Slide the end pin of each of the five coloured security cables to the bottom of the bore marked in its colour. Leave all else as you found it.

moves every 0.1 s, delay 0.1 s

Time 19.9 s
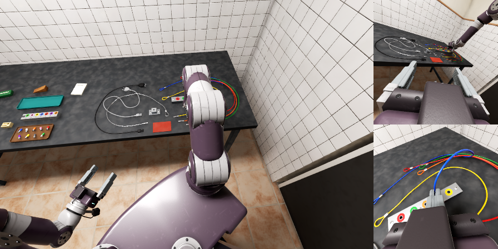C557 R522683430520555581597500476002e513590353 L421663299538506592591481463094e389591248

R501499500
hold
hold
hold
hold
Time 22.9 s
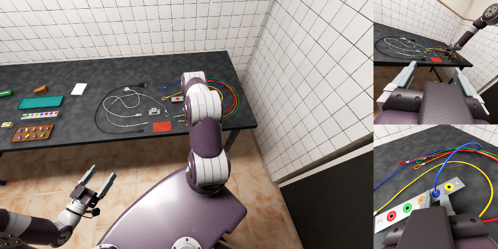C557 R522692429522554581597497476022e512598354 L421663299538506592591481463094e389591248

R497489485495504508500
R495486481493506511514
R495484481492508513500
R496486483492510515500
R498490488493511515500
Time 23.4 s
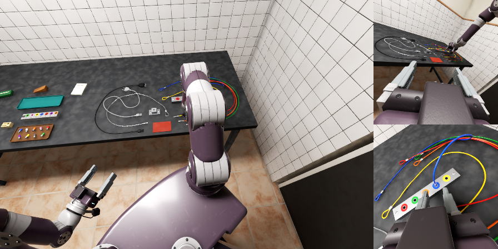C557 R519685420518568571592513464036e512584350 L421663299539506592591481463094e389591248

R499494492493511515500
R500497495493512515500
R500498496494512515500
R500498497494512515500
R500498496494512514500
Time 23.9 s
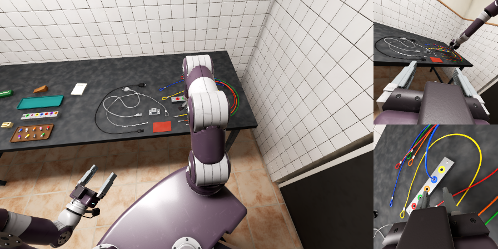C557 R519683418512579561578530445036e514579349 L421663299538506592591481463094e389591248

R499498496494512514500
R499498496494512514500
R499498496494512514500
R499498496494512514500
R499498497494512514500
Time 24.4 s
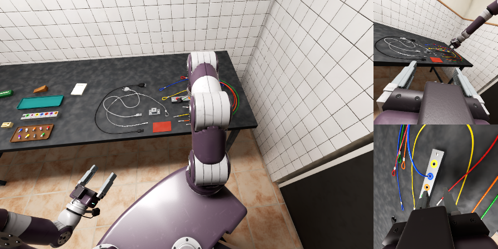C557 R518683416503587550554540426036e517576349 L421663299538506592591481463094e389591248

R499499497494512514500
R499500496494511514500
R499501496494511514500
R499500497493512513500
R499500497493512513500
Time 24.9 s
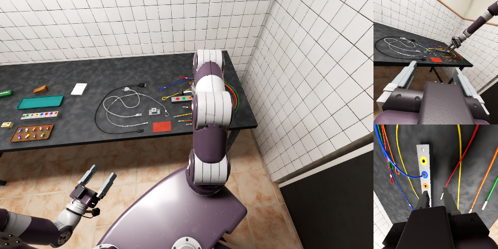C557 R517683415489591539523540411036e522575352 L421663299538506592591481463094e389591248

R498501496493512514500
R498501497493512514500
R499500497493511513500
R498500497493511514500
R498500497492511514500
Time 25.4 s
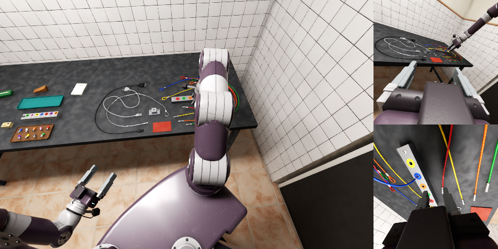C557 R516684414475592531497531405036e526576354 L421663299538506592591481463094e389591248

R498500496492511514500
R498501497492511514500
R498504497492511514500
R498508497492510513500
R498512497492509512500
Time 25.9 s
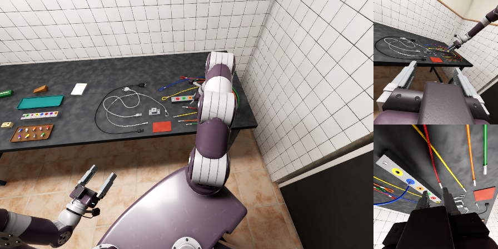C557 R515686412456587524469510405036e533583357 L421663299538506592591481463094e389591248

R498511497493507509500
R499507498496504506500
R499502498498502503500
R500500499
hold
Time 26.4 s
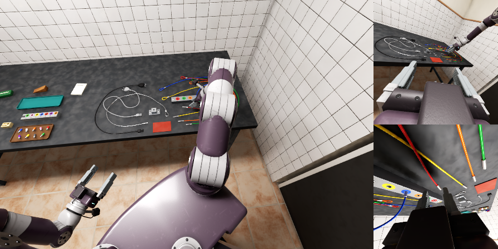C557 R514690412450584520462499407036e535588358 L421663299538506592591481463094e389591248

hold
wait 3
R496504500501500500486
R491511502
R487517503
R487519504
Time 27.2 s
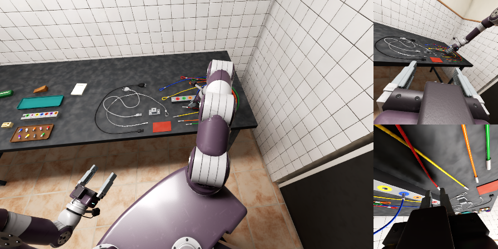C557 R512694413450584521462500407022e534590359 L421663299538506592591481463094e389591248

R491515502
R495509500
R499503499
hold
hold
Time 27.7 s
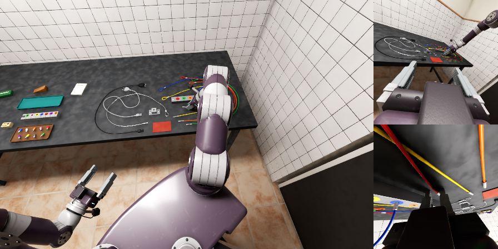C557 R509700414450584521462500407022e532597361 L421663299538506592591481463094e389591248

R500499499
R500499499500500500478
hold
hold
hold
hold
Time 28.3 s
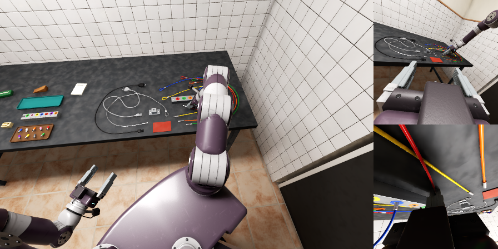C557 R509700414450584521462500407002e532597361 L421663299538506592591481463094e389591248

hold
R500495499502499498500
R500489500503497496500
R500480501506495493500
R500475501508492490500
R499476502509491488500
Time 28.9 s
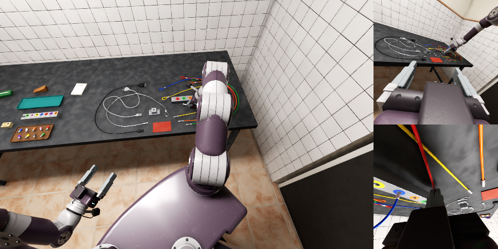C557 R509693415456586525469512405002e529589359 L421663299538506592591481463094e389591248

R499480502509490487500
R498484503510490487500
R498487503510490487500
R498489503509490487500
R497490503509489486500
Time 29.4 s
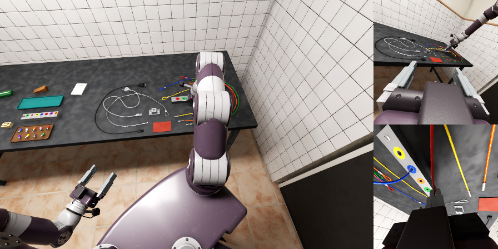C557 R508685417472590534492533406002e523579355 L421663299538506592591481463094e389591248

R496491504509489486500
R496492504509490487500
R495492504509490487500
R494492504509489486500
R494493504508489486500
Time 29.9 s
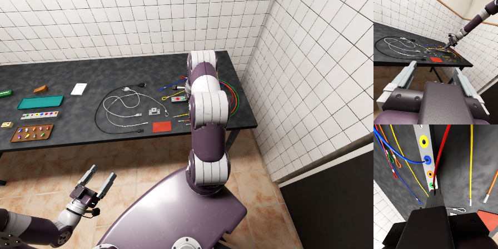C557 R506682420485589544517546413002e517577352 L421663299538506592591481463094e389591248

R494494504508489487500
R494494504508489486500
R494493504508490486500
R493493504507490486500
R493494504507489486500
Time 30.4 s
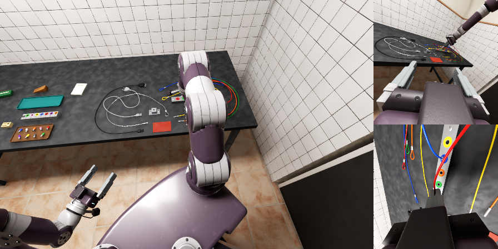C557 R502678423499583555549549427002e509575350 L421663299538506592591481463094e389591248

R493496504507489485500
R493498503507490485500
R492499502506490485500
R493501502506490485500
R493501502506490485500
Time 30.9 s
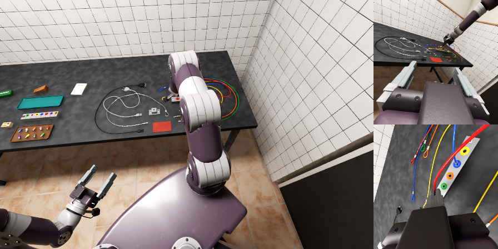C557 R498678425508576564572540443002e504577350 L421663299538506592591481463094e389591248

R493502502506490485500
R492501502506490485500
R492502501506490485500
R492502501505490484500
R493504501505491484500
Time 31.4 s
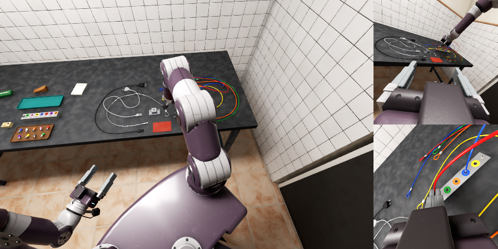C557 R494679426515566574589523461002e497582351 L421663299538506592591481463094e389591248

R494505501505491485500
R494507500505492486500
R496507499504494489500
R497505498502496493500
R499502499501498496500
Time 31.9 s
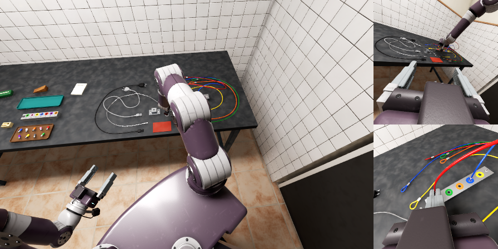C557 R491683427520556581597502475002e492589351 L421663299538506592591481463094e389591248

hold
hold
hold
hold
hold
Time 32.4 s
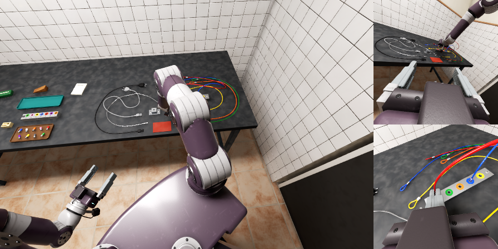C557 R491684427520555581597500476002e491591351 L421663299538506592591481463094e389591248

hold
hold
hold
R501500499
R501502498
